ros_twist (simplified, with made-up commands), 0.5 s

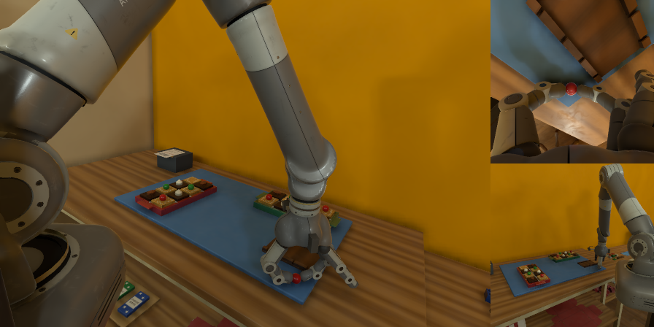R 262 -419 17, 1 -7 -100, 9 -99 7, 17, tips 0 -23 158, 30 114 165, 0 17 160, -30 116 165. Base. Camera -200 -232 437, 94 -10 -32, -8 -99 9

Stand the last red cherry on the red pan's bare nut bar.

twist: {linear: {x: 0.022, y: 0.013, z: 0.066}, angular: {x: 0.00, y: 0.00, z: 0.00}}
gripper: {position: 0.002}
thumb: {thumb_x: 0.000, thumb_y: 0.000, thumb_z: 0.000}
index: {index_x: 0.000, index_y: -0.002, index_z: 0.002}
middle: {middle_x: 0.000, middle_y: 0.000, middle_z: 0.000}
ring: {ring_x: 0.000, ring_y: 0.004, ring_z: -0.004}
cmd_vel: {linear: {x: 0.000, y: 0.000}, angular: {z: 0.000}}
